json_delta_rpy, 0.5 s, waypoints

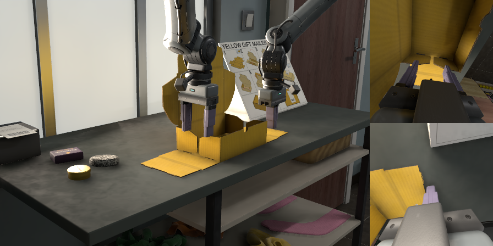R 280 -167 14, 1 -4 -100, 20 -98 4, 0. L 200 211 77, 2 0 -100, -98 -20 -2, 65. Base. Camera -664 906 384, 77 -58 -25, -60 -80 1

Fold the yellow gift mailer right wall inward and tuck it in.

{"right": {"position": {"x": -4.5, "y": 13.3, "z": 6.3}, "rotation": {"roll": 0.9, "pitch": 0.1, "yaw": -0.1}}, "left": {"position": {"x": -3.9, "y": -0.6, "z": -9.0}, "rotation": {"roll": 0.1, "pitch": 0.3, "yaw": 0.0}, "grip": 0.70}, "base": {"forward": 0.1, "left": 0.0, "turn_left": 0.0}}
